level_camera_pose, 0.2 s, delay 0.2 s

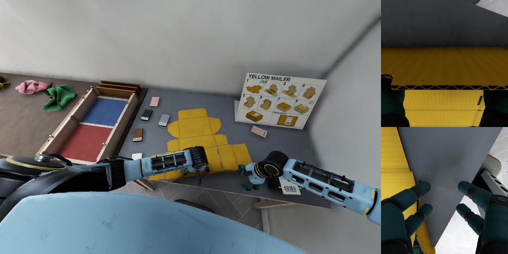R 253 682 149, -17 98 -1, 14 1 -99, 35, tips 19 -26 131, 19 26 131, -19 26 131, -19 -26 131. L 26 731 213, -1 100 9, -99 0 -12, 112, tips 19 67 131, 19 -66 131, -19 -66 131, -19 66 131. Base. Camera 1547, 0 84 54, 100 0 0
R563671287483598499514501401035t500500500i500500500m500500500r500500500 L507683303499600509401500488112t500500500i500500500m500500500r500500500 B500500500

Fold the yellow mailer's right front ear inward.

R560672298483598501514504401034r500499501 L506685303499600509401500487111t500499500m500500501
